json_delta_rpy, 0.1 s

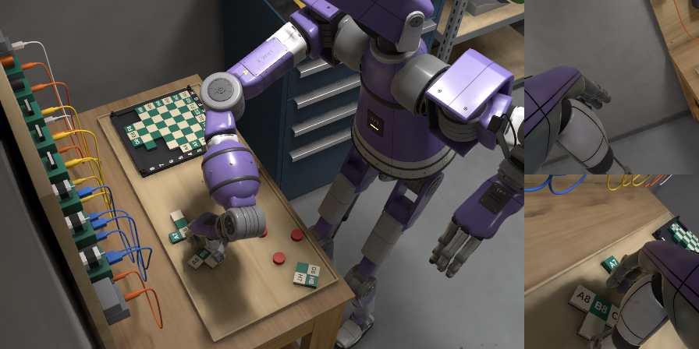R 505 -71 50, 0 0 -100, 17 -99 0, 62, tips 15 9 124, 24 85 125, 6 85 125, -10 41 66. L 301 385 433, 0 0 -100, -100 0 0, 96, tips 15 12 123, 21 -106 124, 4 -106 125, -13 -107 122. Base. Camera 914 570 1260, -42 -47 -77, -76 65 2

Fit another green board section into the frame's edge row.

{"right": {"position": {"x": 0.3, "y": 0.3, "z": -5.5}, "rotation": {"roll": -0.3, "pitch": -0.1, "yaw": 0.0}}}
